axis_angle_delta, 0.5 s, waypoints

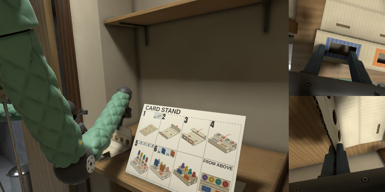R 705 112 95, 6 36 -93, -99 12 -2, 2. L 535 188 53, 38 -5 -93, -12 -99 0, 45. Base. Camera -34 -711 464, 75 63 -18, 63 -77 -6

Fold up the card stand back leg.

right position: 2.8 -0.4 -3.8; rotation: -0.13 -0.99 0.01 14.4; gripper: 0.1
left position: 0.1 0.0 -1.5; rotation: -0.15 0.86 0.49 0.4
base: 0.0 0.0 0.0
